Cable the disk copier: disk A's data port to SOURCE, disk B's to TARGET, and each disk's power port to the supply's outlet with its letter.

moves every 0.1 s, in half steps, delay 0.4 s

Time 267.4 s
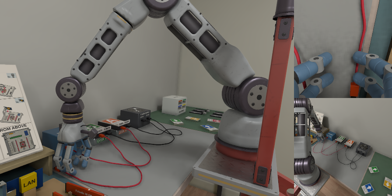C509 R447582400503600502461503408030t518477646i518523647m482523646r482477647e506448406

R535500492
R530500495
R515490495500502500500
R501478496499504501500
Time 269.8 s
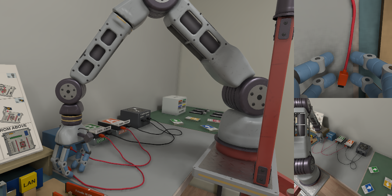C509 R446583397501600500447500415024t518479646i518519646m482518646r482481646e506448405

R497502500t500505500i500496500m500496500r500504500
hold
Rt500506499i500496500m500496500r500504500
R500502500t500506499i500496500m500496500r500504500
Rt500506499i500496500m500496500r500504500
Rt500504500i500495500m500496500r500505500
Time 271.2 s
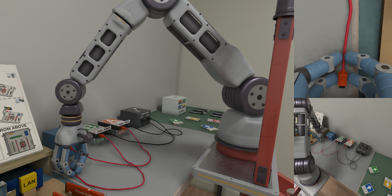C509 R445583397501600500447500415001t518492647i518510647m482514647r482484646e505448405

R499502499t500509496i500489495m500492497r500507498
R500488500499500499500t500520489i500474485m500477489r500522490
R500466503t500529482i500463474m500466480r500534481
R505436518499498499500t500530481i500460472m500467480r500533481
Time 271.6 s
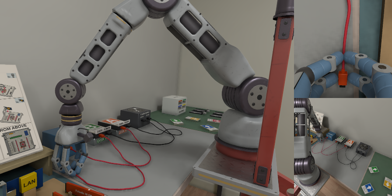C509 R446583397501600500447501415000t518494648i518508648m482515647r482484646e505448405

R508422541t500530480i500460471r500533480
R514440570498498496500
R519474594498498496500m500469480r500533479
R519500605498498496500
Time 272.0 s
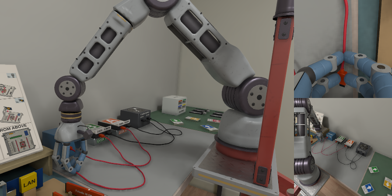C509 R446579397502600499447500415000t518495648i518507648m482508644r482488645e507447405

R516512600498498496500
R505526568
R498532534
R495522511
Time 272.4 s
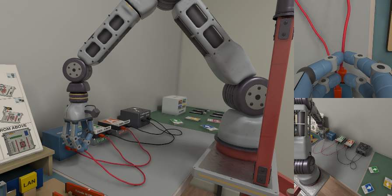C509 R449568411504600498448500415000t518495648i518507648m482508645r482489645e514439414

hold
R499500499
hold
hold
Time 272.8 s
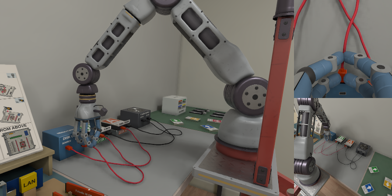C509 R450572426506600497449500414000t518495648i518507648m482508645r482489645e512441422

R510512504501498501500t500530480
R519524506502498504500
R517534505503500506500
R510534501504502507500
R506524500
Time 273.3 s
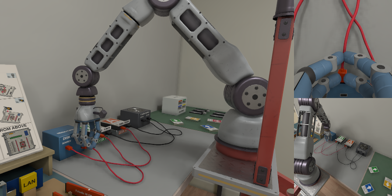C509 R450573426506600497449501414000t518495648i518507648m482508645r482489645e511442422

hold
hold
R500500500
Rt500530481i500461472r500532480
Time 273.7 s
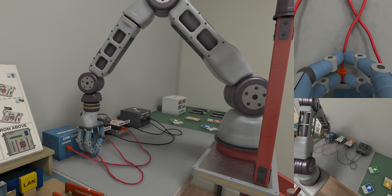C509 R453580427502600500449501414000t518495648i518507648m482508645r482489645e510443422

R500502500t500520487i500471481m500478487r500524487
Rt500501495i500494493m500496497r500506496
R500502500t500487498i500511498m500510501r500493501
R500504500t500485500i500514500m500512502r500490502
Rt500486501i500515502m500512503r500488503
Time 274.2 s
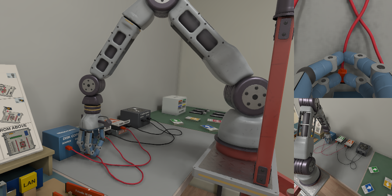C509 R453581427501600500449501414000t518495648i518507648m482508645r482489645e510443422

R500504500t500495500i500507501m500506501r500494501
R500504500i500501500m500501500r500499500
R500508500t500501500
R500508500
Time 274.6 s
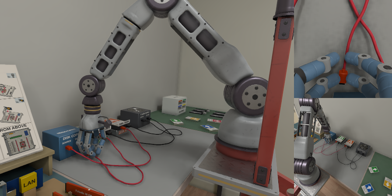C509 R453581427501600500449501414013t518485646i518514646m482515645r482485646e509443422

R499506501
R500504500
R500504500
hold
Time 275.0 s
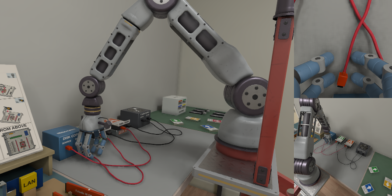C509 R453582427501600500449501414025t518480646i518520647m482520646r482480647e509444422

hold
R496502502500512500500t500503500i500497500m500497500r500503500
R492502503500524500500t500505500i500495500m500496500r500505500
R493502502500520500500m500496500
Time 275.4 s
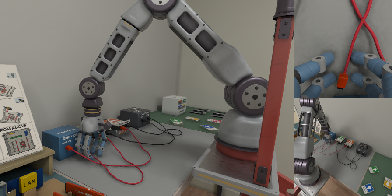C509 R453583427501600500449501414024t518480646i518520647m482520646r482480646e508445422

Rt500505500i500495500m500496500r500505500
R499502501t500505500i500495500m500496500r500505500
Rt500505500i500495500m500496500r500505500
Rt500505500i500495500m500496500r500505500
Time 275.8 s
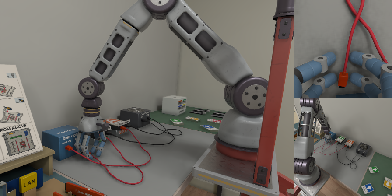C509 R452583428501600500440501420017t518484646i518517646m482517646r482483646e508445422

R499502499t500505500i500495500m500501500r500501500
Rt500505500i500495500m500501500
Rt500505500i500494500
Rt500504499i500498499
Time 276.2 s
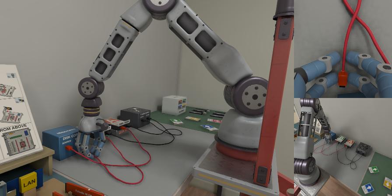C509 R452583428501600500439501421006t518490646i518511647m482514647r482485647e508445423

Rt500512494i500484492m500484494r500516493
Rt500521488i500470482m500471485r500530485
Rt500528482i500460473m500462476r500538476
Rt500527483m500463477r500537478
